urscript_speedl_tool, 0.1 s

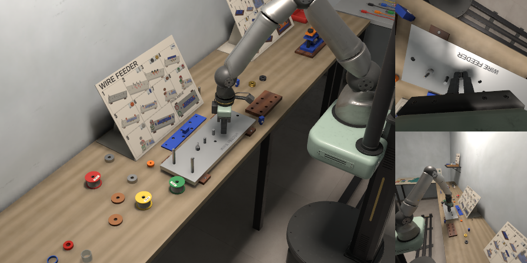R 92 1153 1439, 0 100 0, -8 0 -100, 9. Base. Camera 1201, 0 63 78, 100 0 0

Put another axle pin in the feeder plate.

speedl(in_tool([0.000, 0.000, 0.000, 0.00, 0.00, 0.00]), a=5)
rq_move(209)
set_base([0.000, 0.000, 0.00])
